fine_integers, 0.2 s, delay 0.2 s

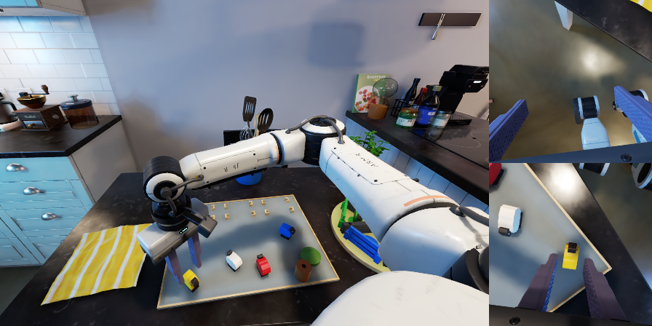R 425 -143 77, 0 -1 -100, -14 99 -1, 38. L 396 194 200, 0 0 -100, 0 -100 0, 128. Base. Head -42 31. Camera 137 -60 526, 64 -57 -51, -67 -74 0
42460,-14294,7698,-2250,31329,-89,3816,39582,19407,20033,31408,8,-3,12800,0,0,0,-7340,5399

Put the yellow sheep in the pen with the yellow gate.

42422,-14378,4548,-2230,31315,-69,3816,39586,19408,20022,31406,9,-9,12800,1,1,0,-7335,5401
